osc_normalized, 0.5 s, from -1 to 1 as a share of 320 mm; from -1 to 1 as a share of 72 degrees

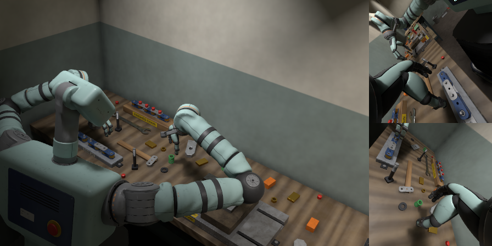R 477 -134 122, -1 0 -100, 73 68 -1, 56, tips 12 6 105, 17 74 106, 4 74 105. L 429 164 116, 3 0 -100, 6 100 0, 69, tips 12 1 104, 18 -80 105, 3 -80 105. Base. Camera -498 -643 942, 75 37 -55, 46 -89 4

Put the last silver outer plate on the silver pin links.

[0.023, 0.267, -0.109, -0.001, -0.003, -0.439, -0.83, 0.000, -0.005, 0.000, 0.000, 0.003, 0.000, 0.000, 0.004, 0.000, 0.283, 0.200, 0.176, -0.006, 0.014, 0.315, -0.73, 0.000, 0.000, 0.000, 0.000, 0.000, 0.000, 0.000, 0.000, 0.000, 0.000, 0.000, 0.000]
